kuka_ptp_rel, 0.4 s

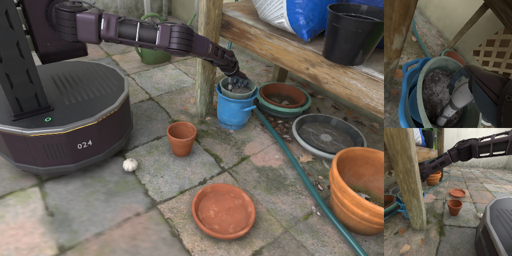R joints 82 34 -118 52 91 -23 22, 665 -261 177, 2 0 -100, 99 10 2, 63, tips 2 -11 101, 16 27 70, 3 103 102, -7 25 65, -15 29 52. Torso joints 15. Camera -112 -1025 789, 46 64 -62, 83 -56 4

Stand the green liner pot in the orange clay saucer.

PTP_REL {A1 6.28, A2 7.06, A3 -2.10, A4 15.54, A5 -26.37, A6 1.06, A7 26.30}
GRIP(80.6)
